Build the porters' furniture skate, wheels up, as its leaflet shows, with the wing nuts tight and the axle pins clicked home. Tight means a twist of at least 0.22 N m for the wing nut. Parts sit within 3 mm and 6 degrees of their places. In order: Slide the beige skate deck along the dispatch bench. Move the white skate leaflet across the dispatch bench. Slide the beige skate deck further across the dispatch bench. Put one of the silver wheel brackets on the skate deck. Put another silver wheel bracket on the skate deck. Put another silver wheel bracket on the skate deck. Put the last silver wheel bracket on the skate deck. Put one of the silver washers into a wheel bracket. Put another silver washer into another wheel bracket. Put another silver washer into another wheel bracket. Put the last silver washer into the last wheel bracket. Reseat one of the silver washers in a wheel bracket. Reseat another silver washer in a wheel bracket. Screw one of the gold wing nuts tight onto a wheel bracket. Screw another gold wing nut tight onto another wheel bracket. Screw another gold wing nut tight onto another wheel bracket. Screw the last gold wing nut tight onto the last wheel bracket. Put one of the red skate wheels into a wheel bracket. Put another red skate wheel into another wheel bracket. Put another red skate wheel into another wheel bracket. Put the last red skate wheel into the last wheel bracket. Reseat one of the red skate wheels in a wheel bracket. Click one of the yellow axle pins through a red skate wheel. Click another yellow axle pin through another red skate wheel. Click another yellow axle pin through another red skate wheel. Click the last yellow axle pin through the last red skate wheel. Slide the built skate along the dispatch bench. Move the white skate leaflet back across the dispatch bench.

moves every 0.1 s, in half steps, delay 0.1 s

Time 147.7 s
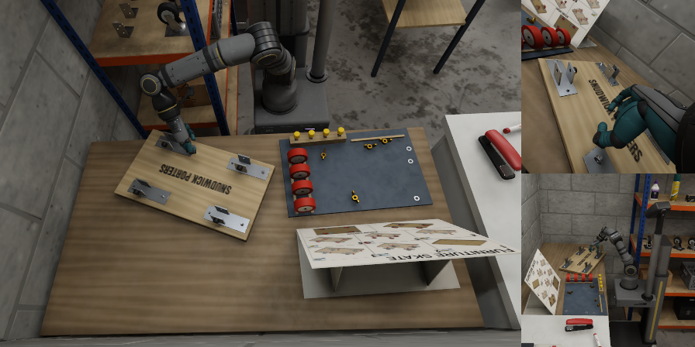C564 R439697370524597504518500402015t514520591i514559591m505536562e492639412

R660494428497494505500
R662500427498494504500
R662502427500494504500e463474636
R663502425500494504500e443486614
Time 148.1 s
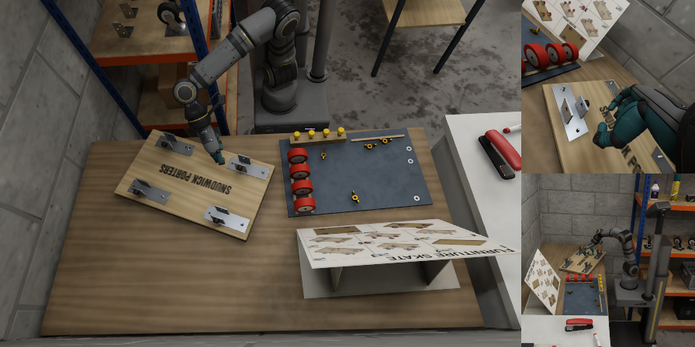C564 R465696358521598505521500402015t514520591i514559591m505536562e502630432

R664500423497494505500e450496573
R664496423495496506500e482500527
R664496423495496506500e514498494
R665496426496496507500
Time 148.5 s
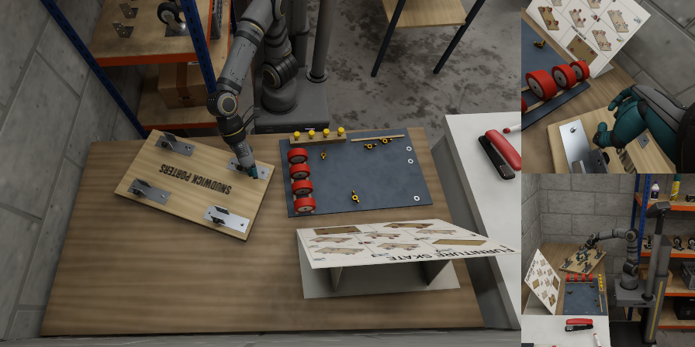C564 R486696348518598505523500403015t514520591i514559591m505536562e497630441

R665498430497496505500
R668500437497496505500
R671500449497496505500
R675500463497494505500
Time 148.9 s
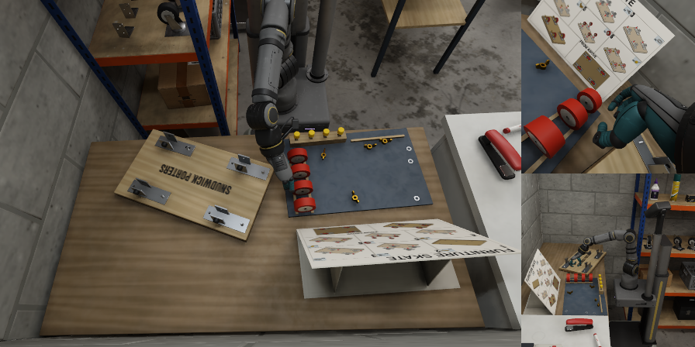C564 R511696338514599504525500403015t514520591i514559591m505536562e503629436

R677500477496494507500
R678500487496494507500e565510484
R679500494496494507500e573514486
R679500499497494505500e583520487
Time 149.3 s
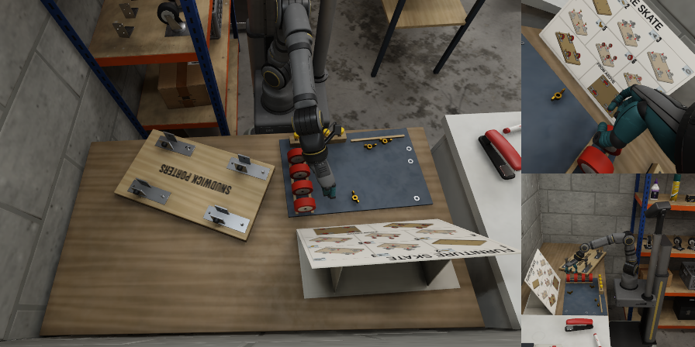C564 R537696333510599503528500404015t514520591i514559591m505536562e511631432

R678500500497496505500
R678500500497496505500
R678500500496496507500
R678502500496494507500
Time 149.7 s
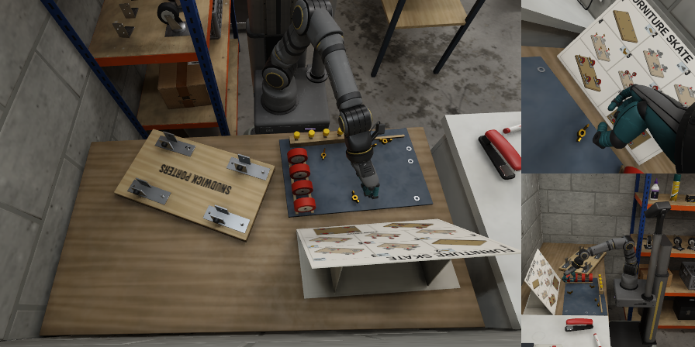C564 R564696333506600502530500405015t514520591i514559591m505536562e525634430

R677504502496494507500
R673514502497494505500
R658544504497496505500
R635580505497496505500
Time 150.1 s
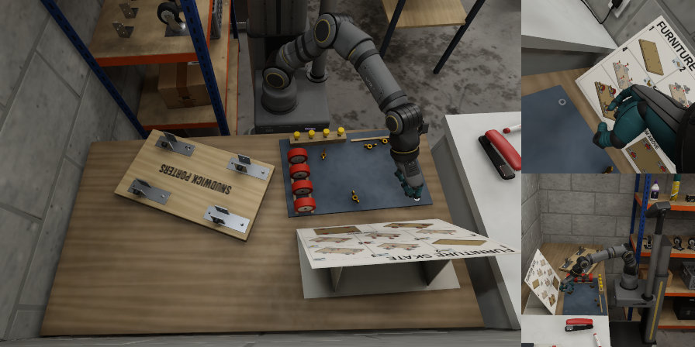C564 R591696333502600501533500405015t514520591i514559591m505536562e540643426

R599606504
R562610503
R530582502498498499500
hold
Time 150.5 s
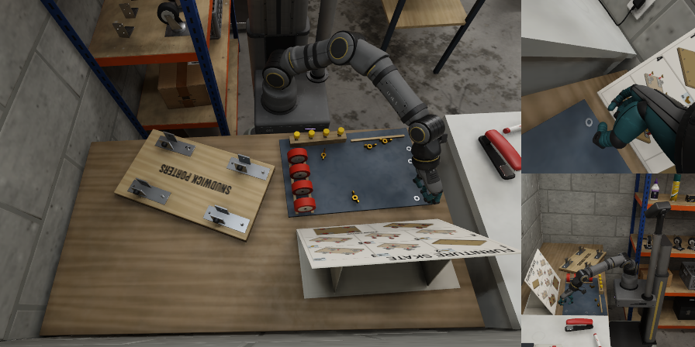C564 R607713334500600500534500406015t514520591i514559591m505536562e551656422

hold
R500506500
hold
R498500499
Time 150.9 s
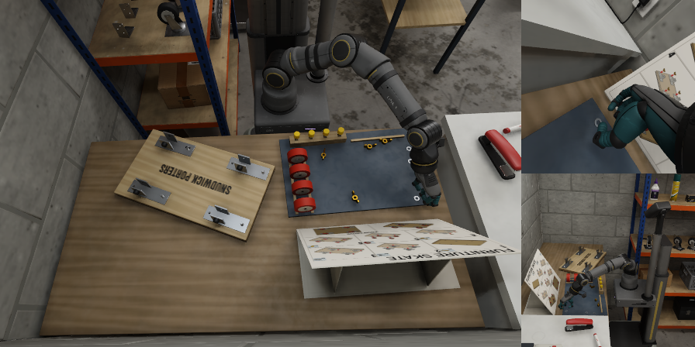C564 R607715334500600499534499406015t514520591i514559591m505536562e552656422

hold
hold
hold
R496496498
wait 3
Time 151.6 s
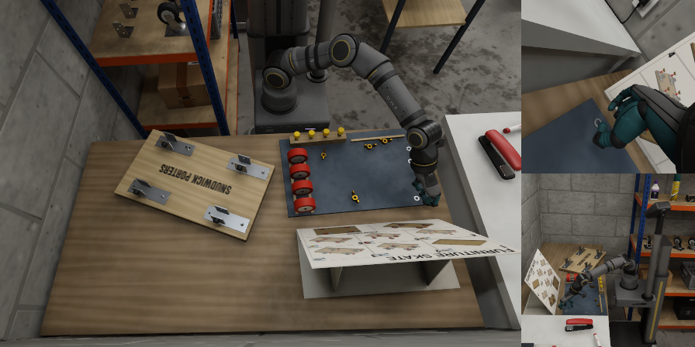C564 R607715333500600499534499406015t514520591i514559591m505536562e552656422

hold
R496514498e508508502
R496528500
R496538500502502501500
R496538500
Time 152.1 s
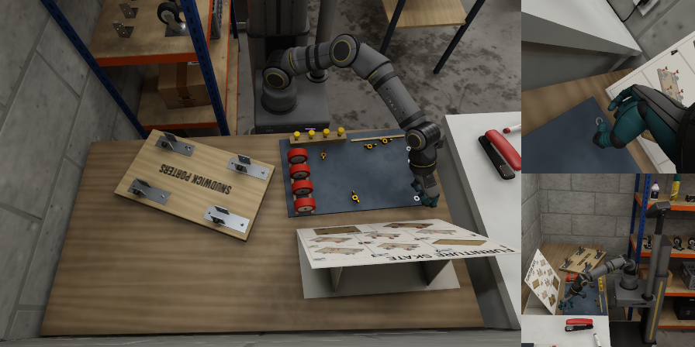C564 R607718333500600500534500406015t514520591i514559591m505536562e553657422

R498528499
hold
R498506499
hold
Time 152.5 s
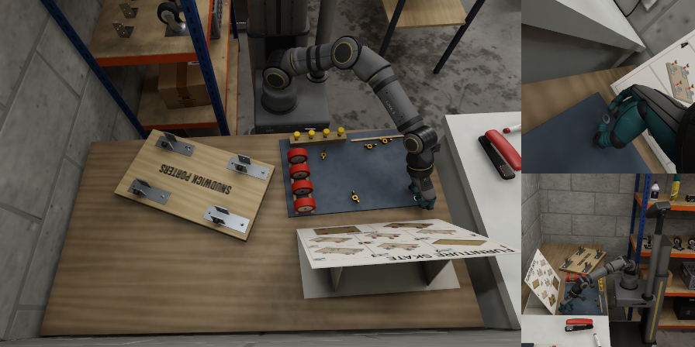C564 R607721333500600500534500406015t514520591i514558591m505536562e553658422

hold
R498502499500498500500t500505500i500496501
hold
Ri501496501
Ri501495501
Rt501502500
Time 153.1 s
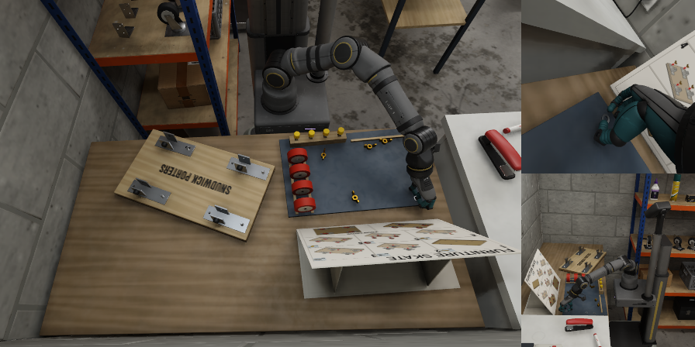C564 R607721333500600500534500406009t514524591i515555591m505536562e553658421

Ri500495500
Rt500502500i500495500
Rt500503500i500495500
Rt500499500i500499500
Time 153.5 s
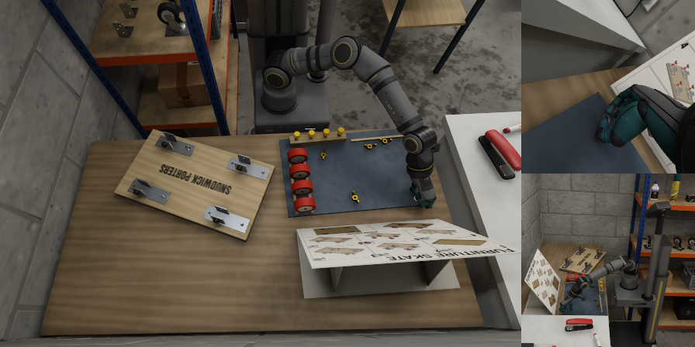C564 R607721333500600500534500406004t515526591i515549592m506536562e553658421

Rt500501498i500498498m500500499
Rt500502498m500500497
Rt500503499i500497499
R497500501m500500497
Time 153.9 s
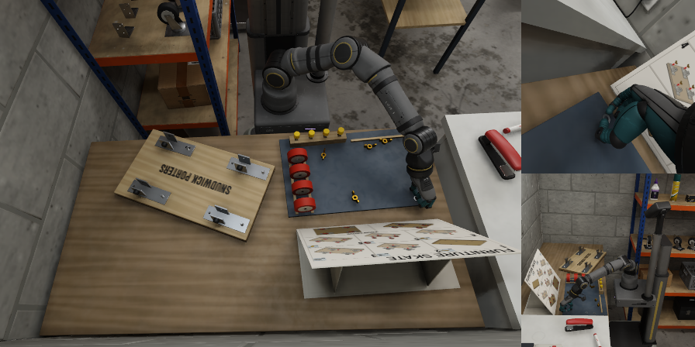C564 R607721333500600500534500406005t515526590i515549591m506537560e553658421

R497492501m500500497
R497484501
R496470500
R488452498
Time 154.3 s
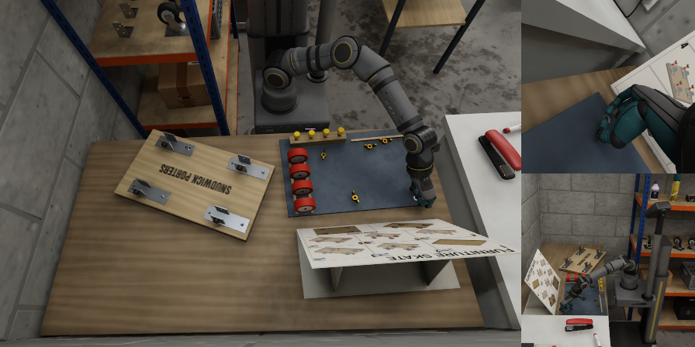C564 R606721333500600500534500406005t514526590i515549591m506537557e553658422

R467420494501500498500
R440392489502500496500
R403388483503500495500
R371402480504498493500
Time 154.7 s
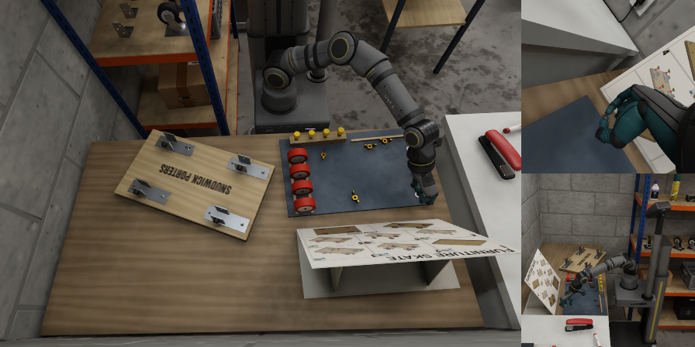C564 R602709333501600500534500406005t514526591i515549591m506537557e547651423

R342436474505498491500
R327464473505496491500
R319484471506496489500e406448498
R314494471505496491500
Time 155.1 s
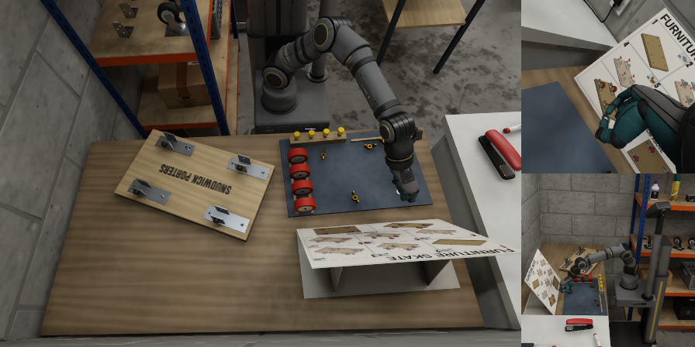C564 R582699329505600502535500406005t514526591i515549591m506537557e537642423

R313498470506496489500
R313498470505496491500
R313498470506496489500
R313498470504496488500
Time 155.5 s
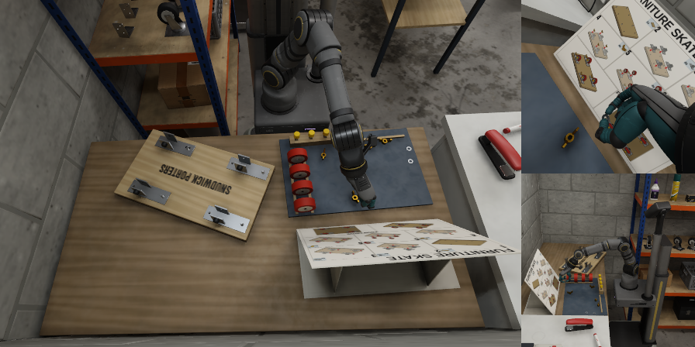C564 R551698325511599505537501407005t514526591i515549591m506537557e521636421

R313500470504498488500
R313500470503496490500e457514453
R313500470505496491500
R313500470505496491500
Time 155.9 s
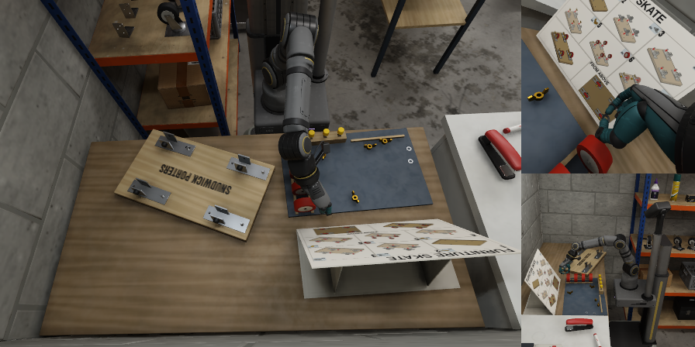C564 R527698321516599507539500408005t514526591i515549591m506537557e515636417

R313500470506498489500
R314502473504498488500
R316514472504498488500
R326532475503496490500
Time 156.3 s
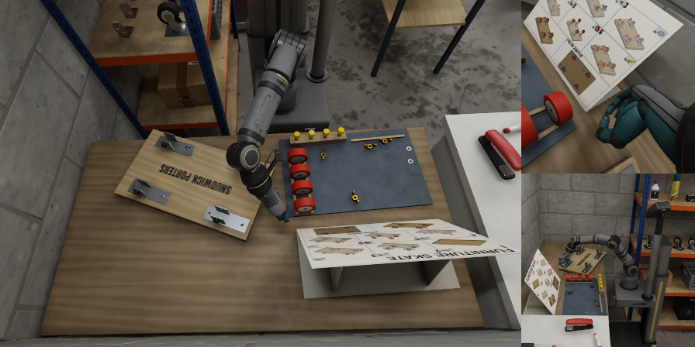C564 R499698316520597510540501409005t514526591i515549591m506537557e507642406

R363560481
R405582487503498495500
R449572494
hold
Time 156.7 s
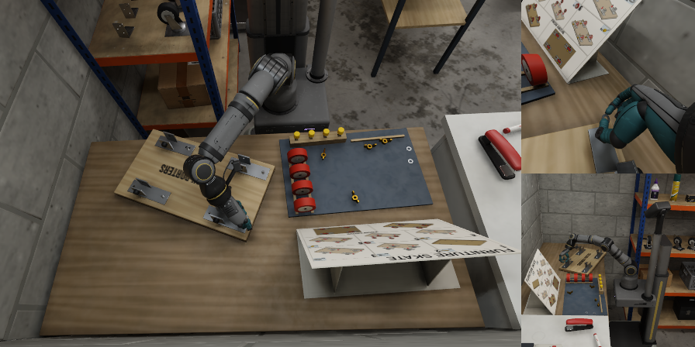C564 R476707313524596512542501409005t514526591i515549591m506537557e493654394

hold
hold
hold
hold
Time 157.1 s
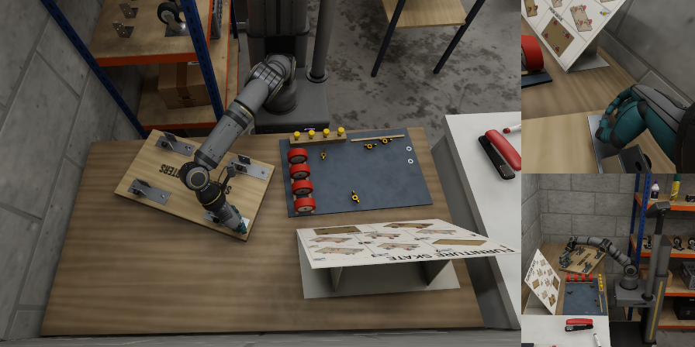C564 R474711313525596512542501409005t514526591i515549591m506537557e492655394

hold
hold
hold
R502500501
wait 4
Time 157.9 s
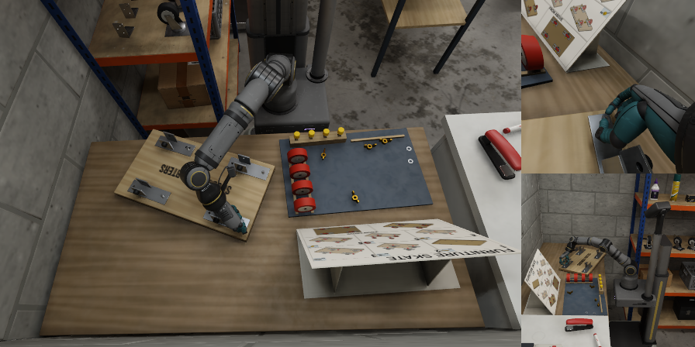C564 R474711313525596512542501409005t514526591i515549591m506537557e492655394

R497502496
R497504494498500499500
R497508494
R499508497
hold
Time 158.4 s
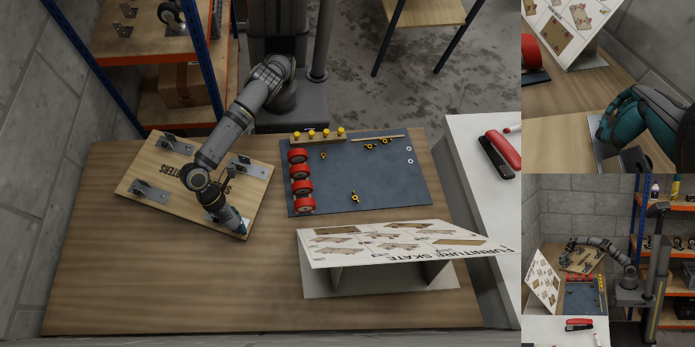C564 R474712312525596512542500409005t514526591i515549591m506537557e492656393

R504504502e509502496
R504502502e511500497
R505502503e510500498
R502504501e503500499
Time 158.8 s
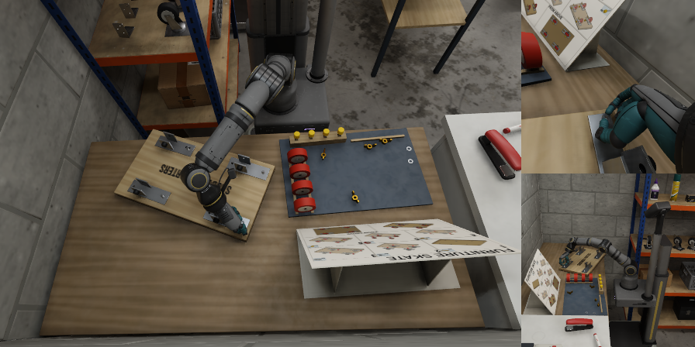C564 R474712312525596512542500409005t514526591i515549591m506537557e493656393

R500504500
R498506499
R498508499
R498512499
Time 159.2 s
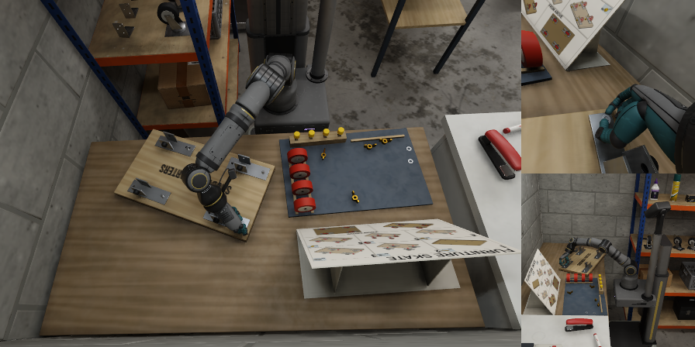C564 R474713312525596512542500409004t514526591i515549592m506537557e493656393

R498512499t502504499i501496499m500501499
R500510500
hold
hold
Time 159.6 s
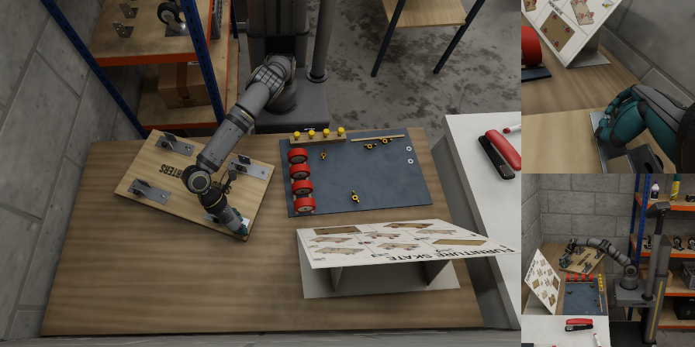C564 R474715312525596512542500409005t516526591i516549592m506537556e493657392

hold
Rt500503499i500497498
R500500500500498500500t500501500i500499500
Rt500499500i500501500
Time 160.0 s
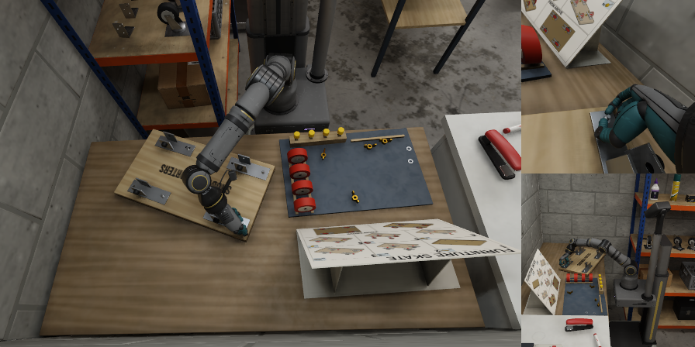C564 R474715312525596512542500409005t515526591i515549592m506537556e493657392

R500500500500500500500t500498500i500502500
Rt500497500i500503500
R500494500t499494500i499508500m500499503
R500474500t499494500i499509499m500499504
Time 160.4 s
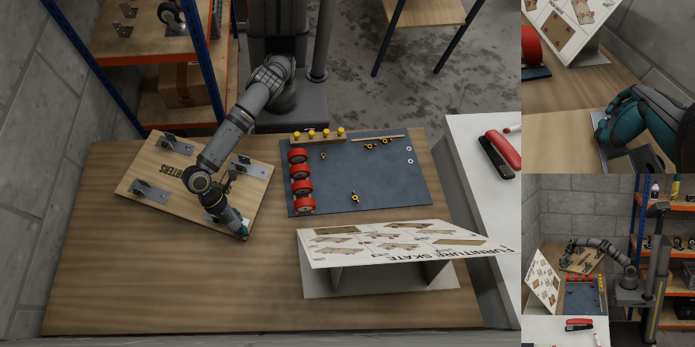C564 R474715312525596512542500409008t515524591i515551592m506537556e493657392

R507450504t499497499i499506499m500500505
R536430517499496502500
R572422531498494504500m500500502
R612438545496490507500
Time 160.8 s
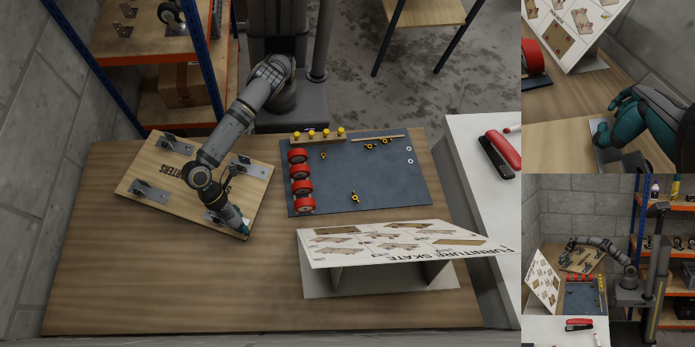C564 R478707314524596511543500410016t514520590i514558591m506537561e495652396

R639462557496488507500m500500501
R656482564496484507500
R663494567495484506500e561434595
R665498568494482508500
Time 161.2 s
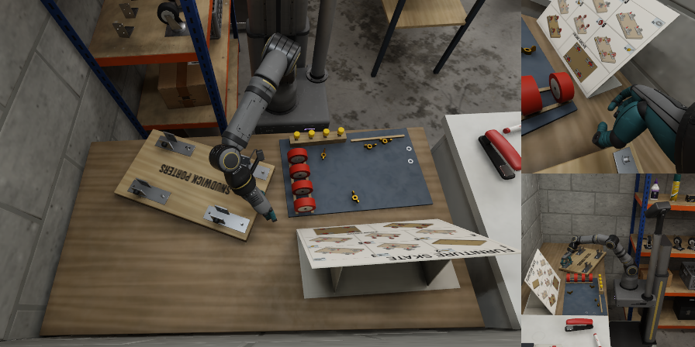C564 R497702321521597510548499412016t514520590i514558591m506537562e503643405

R667500569494484508500
R664500570495484509500
R665498568496484507500
R665498568495484506500
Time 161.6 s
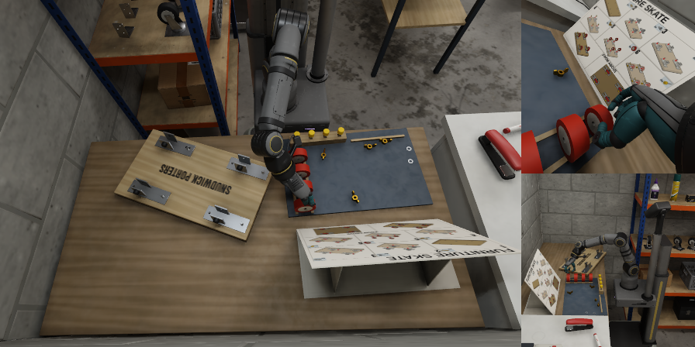C564 R522702331515598509555499416016t514520590i514558591m506537562e510634419

R665498568495484506500
R665498568494484508500
R665498568494484508500
R665498568494484508500
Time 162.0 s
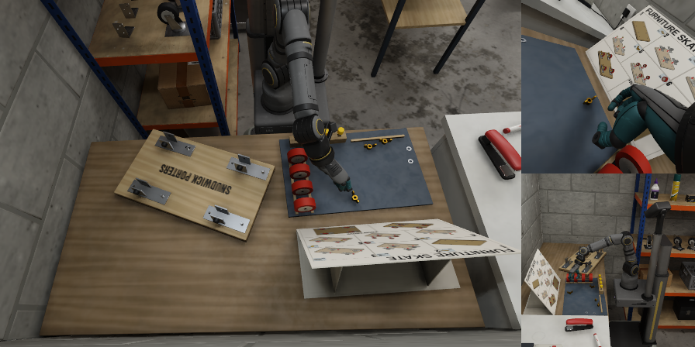C564 R550702342510599507562499422016t514520590i514558591m506537562e511631430

R665498568495484506500
R665498568493484505500
R665498568493484505500
R665500568492484507500
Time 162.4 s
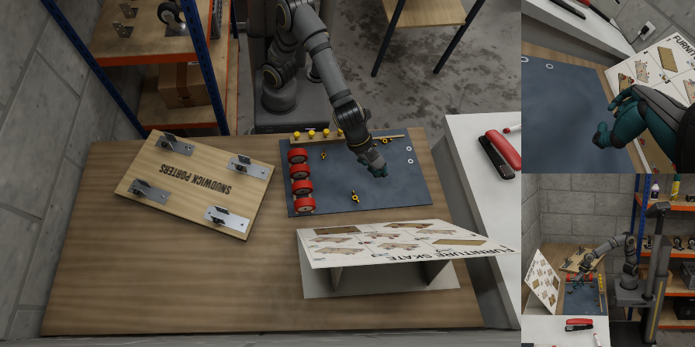C564 R575702352506600504569499427016t514520590i514558591m506537562e515631432

R663502567494484508500
R658516565495484506500e578522498
R648536562495486506500
R615562549
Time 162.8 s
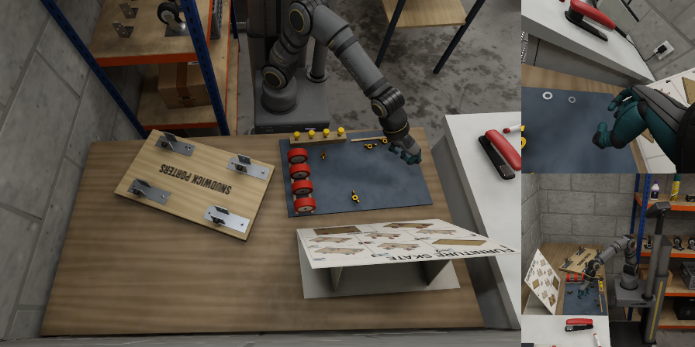C564 R599704362501600502574500433016t514520590i514558591m506537562e526634431

R577580534496492503500
R540568519
hold
hold
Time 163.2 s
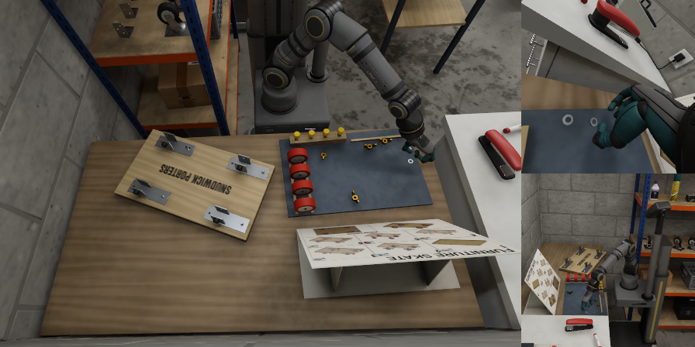C564 R609714366500600500577500436016t514520590i514558591m506537562e533637430

hold
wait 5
R496498498
hold
hold
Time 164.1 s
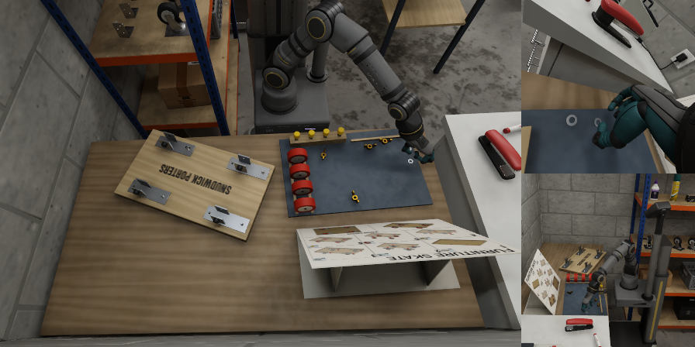C564 R609715366500600500577500436016t514520590i514558591m506537562e534638430

hold
R496512498
R496526498
R496538498501502498500
R497538501
R497528501
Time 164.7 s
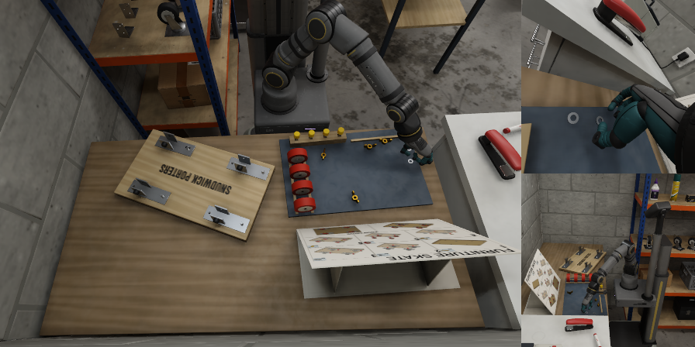C564 R609719366500600500576500436016t514520590i514558591m506537562e535639429

hold
hold
hold
hold
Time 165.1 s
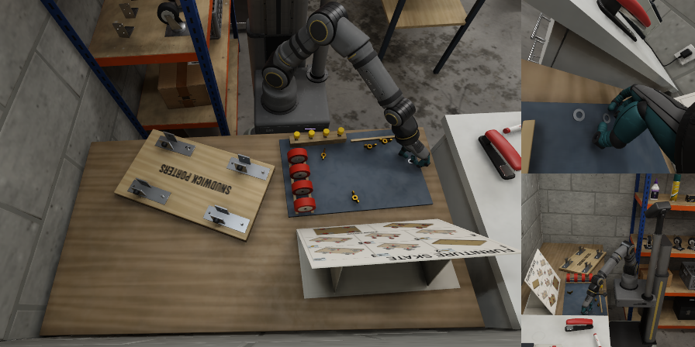C564 R609721366501600500576499435016t514520590i514558591m506537562e535639428

Rt500505501i500496501
R498500499500498500500
Rt500504500i500496500
R498502499500500500500i500495500
Rt500502499
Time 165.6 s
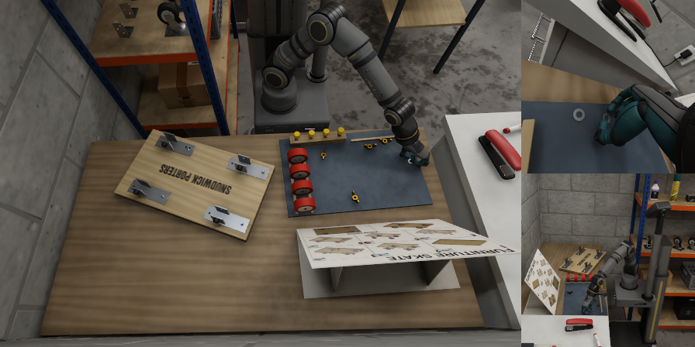C564 R609721366501600500577499436009t514524590i515554591m506537562e535639428

Rt500502500i500496501
Rt500503500i500496500
Rt500503500i500496500
Rt500503500i500496500
Rt500500499i500498499
Rt500501498i500497498m500500497
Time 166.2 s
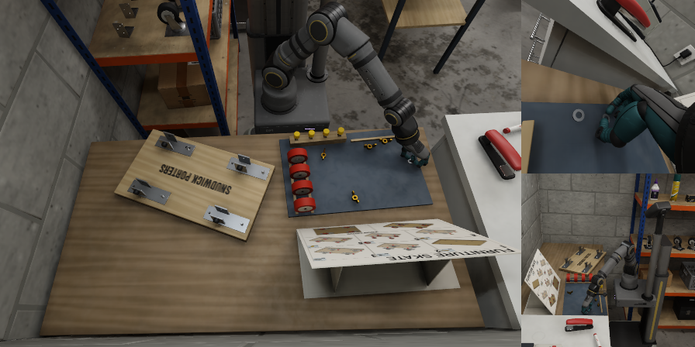C564 R609721366501600500576499435004t514526591i515550592m506537562e535639428

hold
R497498501t501504499i501497499
R498492499m500500497
R498482499
R495468497
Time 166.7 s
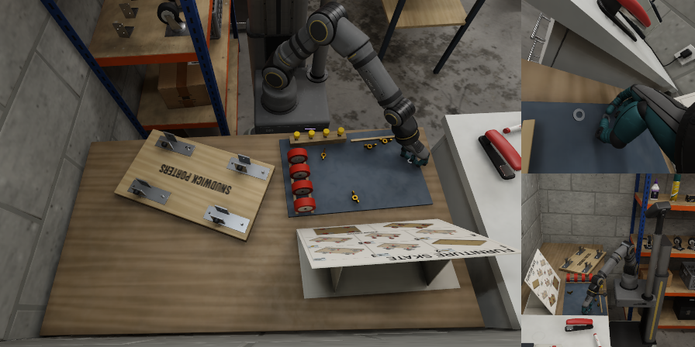C564 R609721366501600500576500435005t515526590i516549591m506537559e535639428

R488452498
R466422496
R440394494504498497500
R402388489505498496500i500496499m500500499
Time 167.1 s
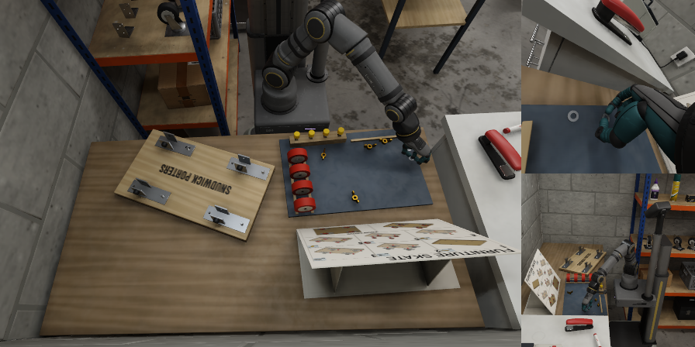C564 R606713366501600500576499435004t515526591i516549592m506537557e530636431

R370402486507496495500
R342434483510496494500
R326462483510496494500
R315484482510496494500
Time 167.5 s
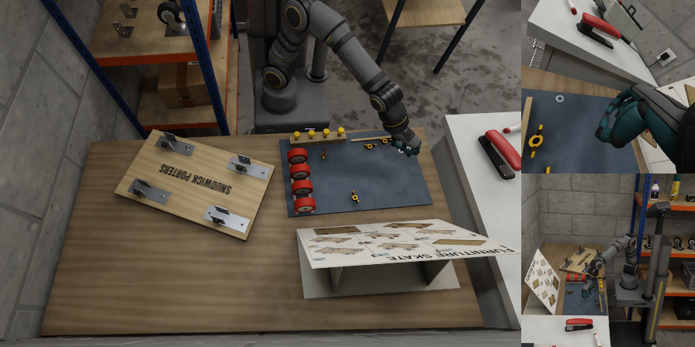C564 R588699364504600503577499436004t515526591i515549592m506537556e514630435

R313494481510496494500
R312500481511496492500
R312500481511496492500
R311500482511496492500
